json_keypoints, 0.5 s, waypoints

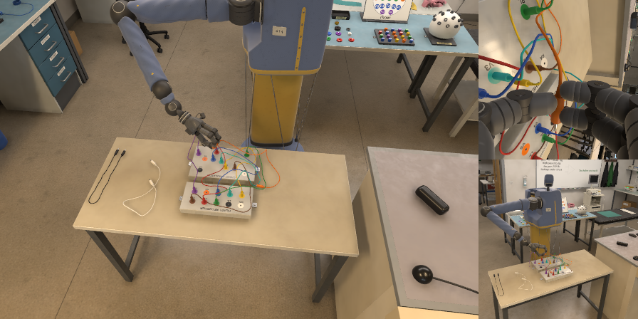R 589 -349 160, 43 76 -49, 32 37 87, 2, tips 0 -13 159, 15 11 160, -15 12 160. Base. Camera 1591 -227 1249, -64 -1 -77, -1 100 0
{"arm": {"points": [536.5, -440.5, 218.5, 585.0, -353.5, 150.6, 592.1, -345.4, 169.7], "thumb": [0.0, -12.9, 158.8], "index": [15.2, 10.6, 160.0], "middle": [-15.2, 12.3, 160.3]}, "base": [0.0, 0.0, 0.000]}

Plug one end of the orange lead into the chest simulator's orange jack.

{"arm": {"points": [520.4, -489.5, 189.0, 570.5, -386.5, 151.8, 586.4, -392.3, 162.5], "thumb": [0.0, 7.1, 144.8], "index": [15.2, -4.4, 150.9], "middle": [-15.2, -5.7, 150.2]}, "base": [0.0, -0.1, 0.000]}
